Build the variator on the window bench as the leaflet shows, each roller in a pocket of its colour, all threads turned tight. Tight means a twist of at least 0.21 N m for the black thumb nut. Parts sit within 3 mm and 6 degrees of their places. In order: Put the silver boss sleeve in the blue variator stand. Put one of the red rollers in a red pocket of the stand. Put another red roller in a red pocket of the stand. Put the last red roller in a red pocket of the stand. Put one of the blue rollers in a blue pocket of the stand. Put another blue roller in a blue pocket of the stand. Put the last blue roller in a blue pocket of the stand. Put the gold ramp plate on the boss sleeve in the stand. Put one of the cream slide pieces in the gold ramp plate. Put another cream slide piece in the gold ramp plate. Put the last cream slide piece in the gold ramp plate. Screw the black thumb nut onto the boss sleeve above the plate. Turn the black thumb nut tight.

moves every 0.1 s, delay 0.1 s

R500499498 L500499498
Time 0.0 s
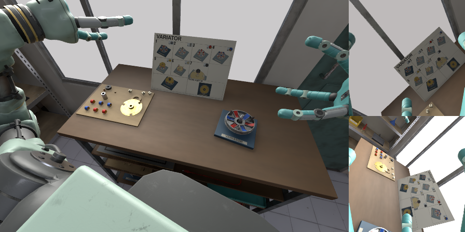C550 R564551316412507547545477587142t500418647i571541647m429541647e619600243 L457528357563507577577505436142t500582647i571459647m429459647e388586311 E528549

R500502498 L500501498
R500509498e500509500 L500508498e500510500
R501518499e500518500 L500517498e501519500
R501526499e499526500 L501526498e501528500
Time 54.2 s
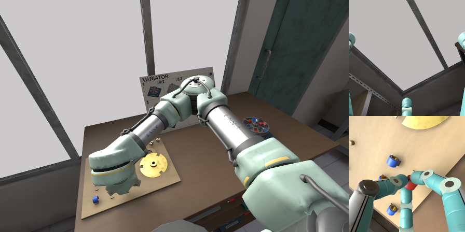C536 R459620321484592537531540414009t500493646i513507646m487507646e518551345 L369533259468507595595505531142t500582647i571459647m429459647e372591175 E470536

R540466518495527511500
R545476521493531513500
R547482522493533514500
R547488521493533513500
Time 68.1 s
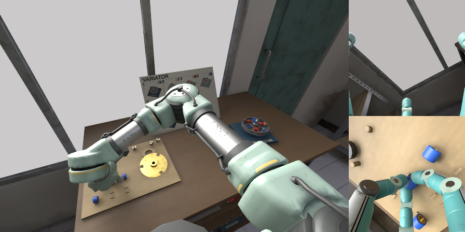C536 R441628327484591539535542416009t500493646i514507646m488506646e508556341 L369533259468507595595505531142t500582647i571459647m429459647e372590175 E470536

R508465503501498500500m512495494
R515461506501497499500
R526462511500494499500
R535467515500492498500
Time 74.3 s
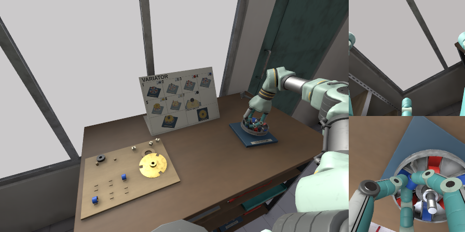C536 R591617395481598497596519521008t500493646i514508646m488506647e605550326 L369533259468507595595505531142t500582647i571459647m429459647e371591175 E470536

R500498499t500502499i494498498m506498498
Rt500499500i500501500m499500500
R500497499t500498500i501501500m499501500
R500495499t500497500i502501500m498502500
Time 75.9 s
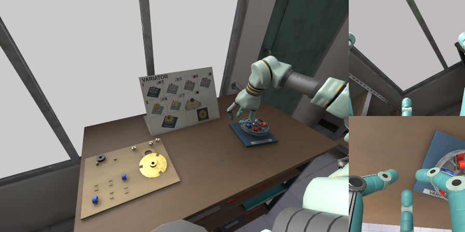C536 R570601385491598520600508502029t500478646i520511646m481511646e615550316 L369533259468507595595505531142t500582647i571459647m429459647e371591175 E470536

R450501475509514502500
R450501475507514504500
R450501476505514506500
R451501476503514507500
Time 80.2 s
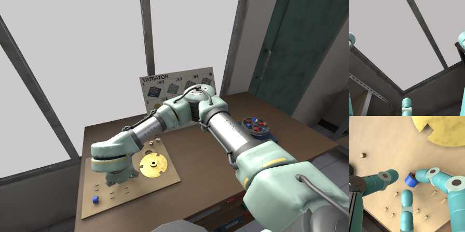C536 R453627331485591538535541416029t500478646i520511646m481511646e520559346 L369533259468507595595505531142t500582647i571459647m429459647e372591175 E470536

R501500499
hold
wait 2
Rt500503500i497499500m503498500
Rt500504500i497498500m504498500
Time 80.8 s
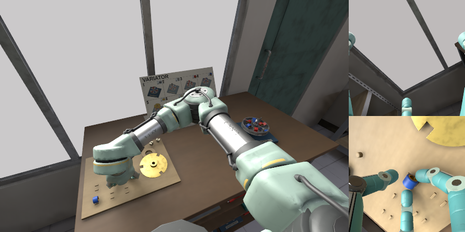C536 R453628331484591538535542416029t500478646i520511646m481511646e520560346 L369533259468507595595505531142t500582647i571459647m429459647e372591175 E470536

Rt500504500i497498500m504498500
Rt500504500i497498500m504498500
Rt500504500i497498500m504497500
Rt500504500i497498500m504497500
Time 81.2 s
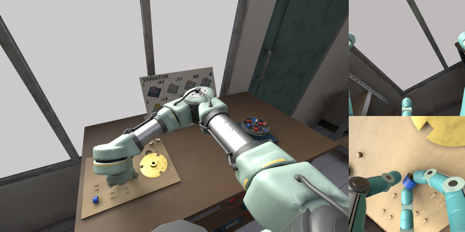C536 R453628331484591538535542416019t500483646i516509646m485509647e520560346 L369533259468507595595505531142t500582647i571459647m429459647e372591175 E470536

Rt500504500i496498500m504497500
Rt500504500i501501500m500500499
Rt500504500i501501500m500501499
Rt500504501
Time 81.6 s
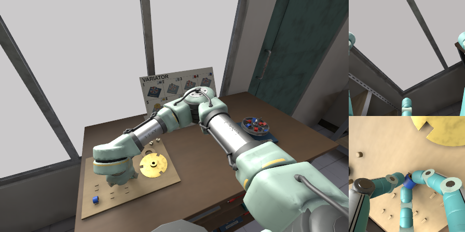C536 R453628331484591538535542416014t500488646i516508647m486507647e520560346 L369533259468507595595505531142t500582647i571459647m429459647e372591175 E470536

Rt500504500m500501500
Rt500501500i499500500
Rt500503498i495497498m505497498
Rt500506496i491495496m509495496
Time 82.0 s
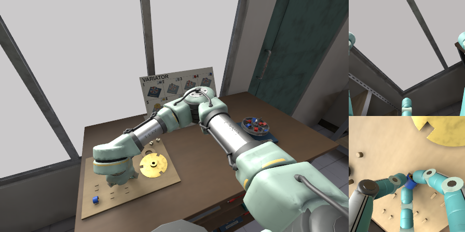C536 R453628331484591538535542416013t500490647i516509647m486508647e520560346 L369533259468507595595505531142t500582647i571459647m429459647e372591175 E470536

R502497500t500508495i489494494m511494494
R502488500
R503476500500501501500t500506497
R510462503499505502500
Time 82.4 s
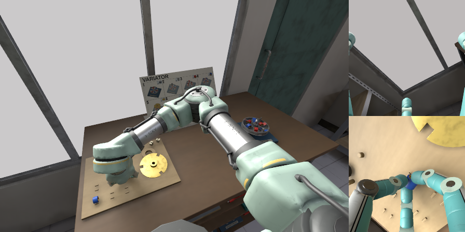C536 R453628331484591538535541416009t500493645i514507646m488507646e520559346 L369533259468507595595505531142t500582647i571459647m429459647e372591175 E470536

R521456507498509504500
R536458513496516507500
R549465517495522510500
R559475521494527511500e567495506
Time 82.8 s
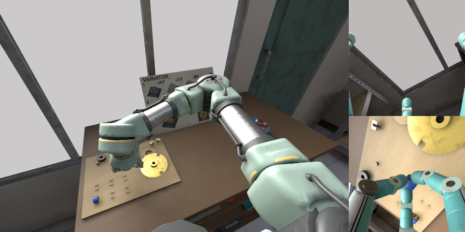C536 R461612334483591538521541411009t500492645i514507646m488506646e528551348 L369534259468507595595505531142t500582647i571459647m429459647e372591175 E470536

R565481524493530512500e574501501
R567486524493531512500e578506496
R568489524494532512500e579509490
R569491524495533510500
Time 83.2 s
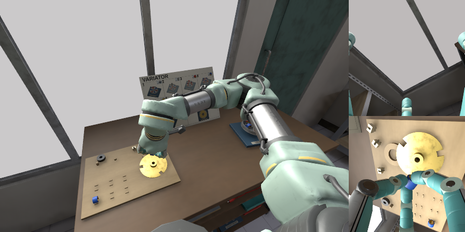C536 R480606342483592536486534407009t500492645i514507646m488506646e555551349 L369533259468507595595505531142t500582647i571459647m429459647e372591175 E470536

R569492524495533509500
R568492525495533509500
R568492525496533508500
R568493525497534507500
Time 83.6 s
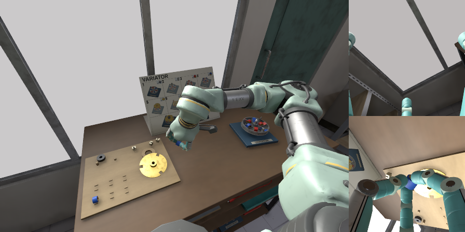C536 R508603352487592536442522422009t500492645i514507646m488506646e582553342 L369533259468507595595505531142t500582647i571459647m429459647e372591175 E470536

R568493524498534506500
R568494524499534506500
R568494524499534506500
R568495525498534506500
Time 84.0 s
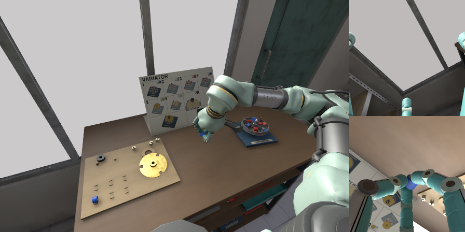C536 R529601360494593537416515448009t500492645i514507646m488506646e602555329 L369533259468507595595505531142t500582647i571459647m429459647e371591175 E470536

R568495525497534506500
R568495525495535506500
R568495525494535506500
R567496525491535505500
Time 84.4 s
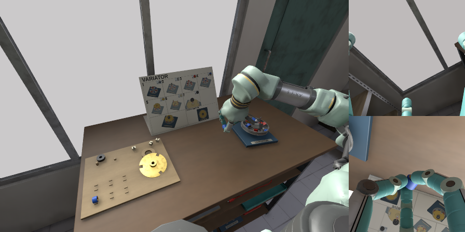C536 R554599370502594535401507488009t500492645i514507646m488506646e614555318 L369533259468507595595505531142t500582647i571459647m429459647e371591175 E470536

R566497525489534504500
R564498525487533503500i490497495
R563499524485533502500
R560501523485532500500e483496519
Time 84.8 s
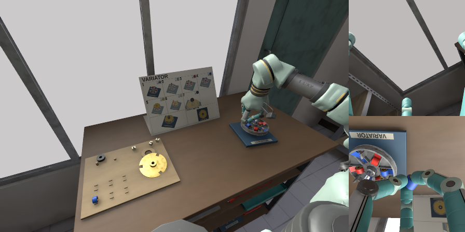C536 R581599380509598516406502535009t500493645i514507646m488506646e617555314 L369533259468507595595505531142t500582647i571459647m429459647e371591175 E470536

R556504522484530499500e477494525 Le501501501
R551509520486528497500
R545515517487525496500
R532520511491517496500
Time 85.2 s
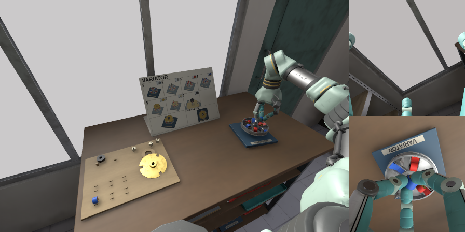C536 R601602387511599493426513566009t500493645i514508646m488506646e610554322 L369534259468507595595505531142t500582647i571459647m429459647e371592175 E470536

R517521506496509497500
R506515501
R501507499
hold
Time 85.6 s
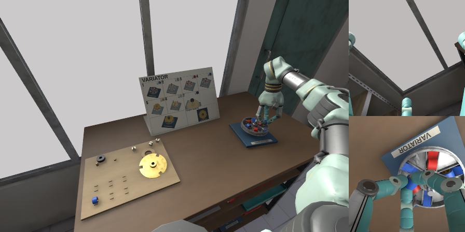C536 R607609389513598485435519573009t500493645i514508646m488506646e604556327 L369534259468507595595505531142t500582647i571459647m429459647e372591175 E470536

hold
hold
hold
hold
R499498499i490496496m511497495
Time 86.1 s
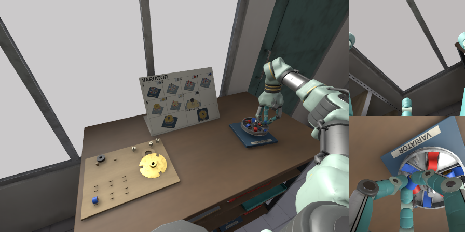C536 R607609390513598486434519573009t500493645i514508646m488506646e604556328 L369534259468507595595505531142t500582647i571459647m429459647e372591175 E470536

R498498498
hold
hold
Rt500504498i490495495m510496495
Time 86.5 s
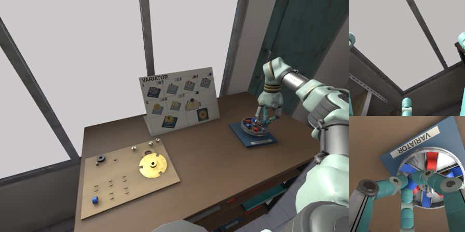C536 R607609389513598486434519573009t500493645i514508646m488507646e604556327 L369534259468507595595505531142t500582647i571459647m429459647e371591175 E470536

hold
hold
R501505499499500501500i489496495
R501511500498500502500
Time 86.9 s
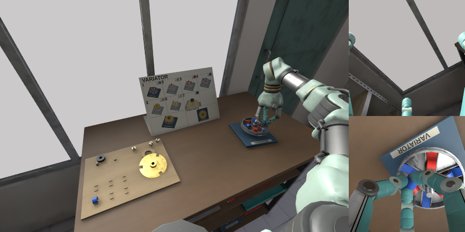C536 R607609389513598486434519573009t500493645i515507646m488507646e604556327 L369534259468507595595505531142t500582647i571459647m429459647e371591175 E470536

R501515500497500503500
R501515500
R501513500
R500510499
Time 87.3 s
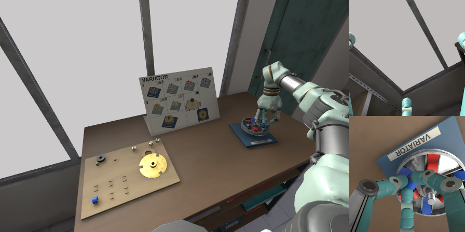C536 R607614390510598483434519572009t500493645i514508646m488507646e602558329 L369534259468507595595505531142t500582647i571459647m429459647e372591175 E470536

R500505498
hold
hold
hold
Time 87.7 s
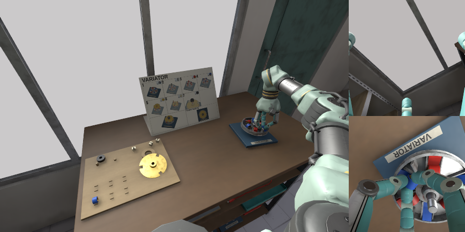C536 R607617390510598483434519572009t500493645i514508646m488507646e602559329 L369534259468507595595505531142t500582647i571459647m429459647e371591175 E470536

Rt500503498i492497496m508497496
R500498499t500501500i497499499m503499499
R500497499t500499500i501500500m499500500
R500495499t500498500i502501500m498501500
R499487499t500497500i503502500m497502500
R498478498500499500500t500496500i503502500m497502500
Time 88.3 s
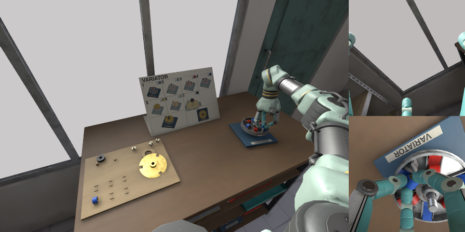C536 R608617390510598483434519573011t500492646i516508646m487507646e602559329 L369534259468507595595505531142t500582647i571459647m429459647e371591175 E470536

R492468495502496501500t500489500i506504500m494504500
R483464490505492502500t500489500i503502500m496502500
R471469484508486502500t500491501i500501500
R461478479511482503500
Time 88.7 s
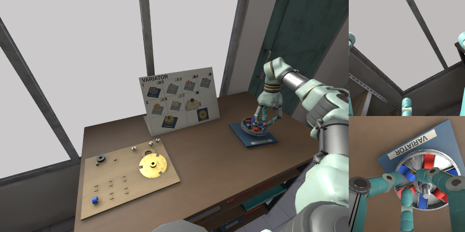C536 R605608389510598486431517570026t500482646i521511646m482510646e605555327 L369534259468507595595505531142t500582647i571459647m429459647e372591175 E470536

R453487475513478502500m499501501
R446492473515475502500
R441496471515473501500
R439498469515472500500
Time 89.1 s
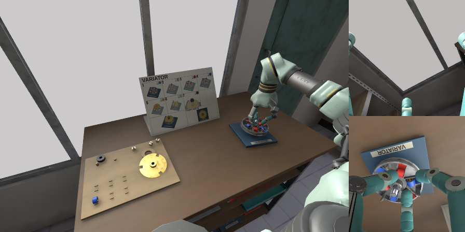C536 R589602382509600504415506552029t500478646i519511646m480511647e614555317 L369534259468507595595505531142t500582647i571459647m429459647e371591175 E470536

R439499469514472499500
R439500469512472498500
R439500470510472498500
R439501470508472497500
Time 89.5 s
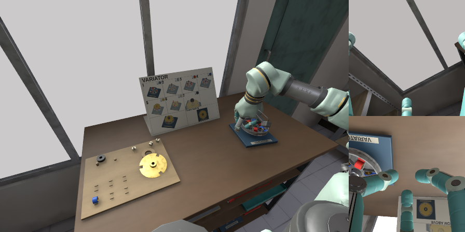C536 R568602372506597524402501520029t500478646i519511646m480511647e618556313 L369534259468507595595505531142t500582647i571459647m429459647e372591175 E470536

R439501471507472497500
R439501471506472497500e476500527 Le499500500
R440502471504472497500
R440501471503473497500
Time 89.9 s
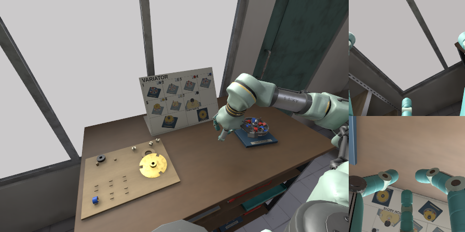C536 R545603361499594535401505485029t500478646i519511646m480511647e612557320 L369534259468507595595505531142t500582647i571459647m429459647e372591175 E470536

R440502471501473497500
R440502472501473497500
R441503472501473497500
R441503472501473497500e445499533
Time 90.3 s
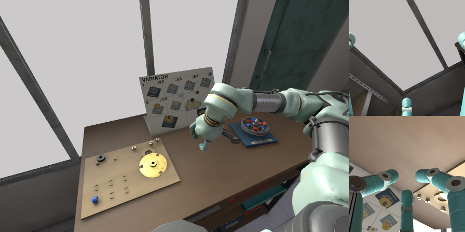C536 R526603352492593536410509457029t500478646i519511646m480511647e598556333 L369533259468507595595505531142t500582647i571459647m429459647e371591175 E470536

R440504471502473496500e440498531
R440503471503473496500e434495527
R440504471504473495500
R441504472504473495500
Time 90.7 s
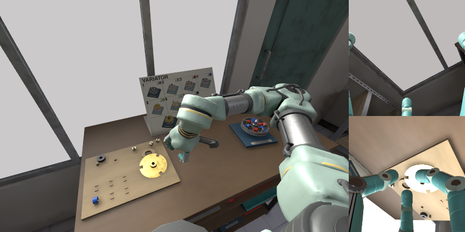C536 R501605341484593534433515427029t500478646i519511646m480511647e576556344 L369534259468507595595505531142t500582647i571459647m429459647e372591175 E470536

R441504472505474494500
R441505472505474493500
R441506471506475492500
R441506471507475491500
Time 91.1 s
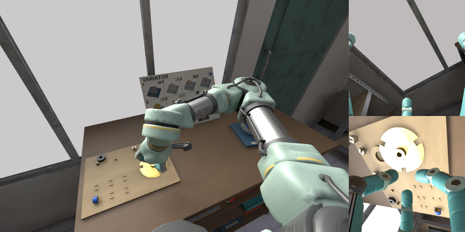C536 R479607331481592533462524411029t500478646i519511646m480511647e550553349 L369533259468507595595505531142t500582647i571459647m429459647e372591175 E470536

R441506472507475490500
R443507473507476489500
R446509474507477489500
R449510475507479489500
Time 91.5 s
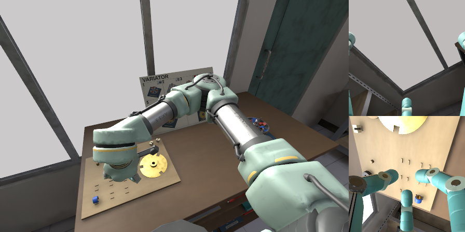C536 R458610321482592535495535406029t500478646i519511646m480511647e521550346 L369533259468507595595505531142t500582647i571459647m429459647e372591175 E470536

R453514477506480490500
R458518479505482491500
R469521485504486494500
R480521490503491496500
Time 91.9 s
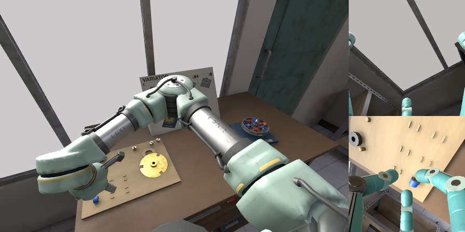C536 R440615313485591538524541412029t500478646i519511646m480511647e500549337 L369534259468507595595505531142t500582647i571459647m429459647e372591175 E470536

R491516495
hold
R501501499
hold
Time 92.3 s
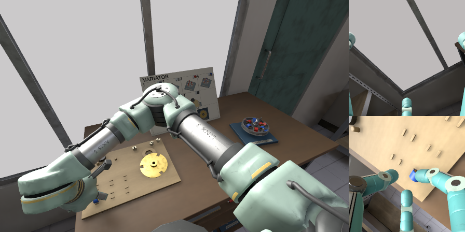C536 R434621310486591540532542415029t500478646i519511646m480511647e493552333 L370533259468507595595505531142t500582647i571459647m429459647e372591175 E470536

hold
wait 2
R502499500
R503499500
hold
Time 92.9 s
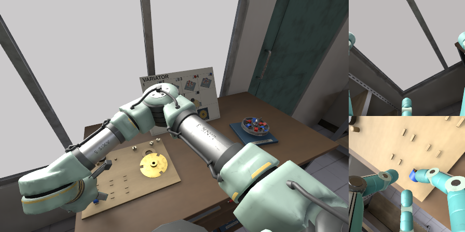C536 R435621310485591540532542415029t500478646i519511646m480511647e494552333 L369533259468507595595505531142t500582647i571459647m429459647e372591175 E470536

hold
hold
R501506500500499500500
R501512500500497500500
R501518500499497500500
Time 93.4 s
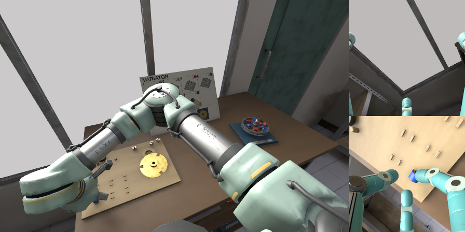C536 R435622310485591540532542415029t500478646i519511646m480511647e494552333 L369533259468507595595505531142t500582647i571459647m429459647e372591175 E470536

R501516501500497501500
R501511500
hold
hold
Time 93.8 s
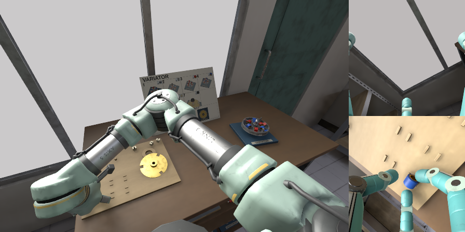C536 R435628310484591539535542416029t500478646i519511646m480511647e494557333 L369533259468507595595505531142t500582647i571459647m429459647e372591175 E470536

hold
Rt500504500i497498500m504498499
Rt500505500m505497499
Rt500505500i496498500m505497500
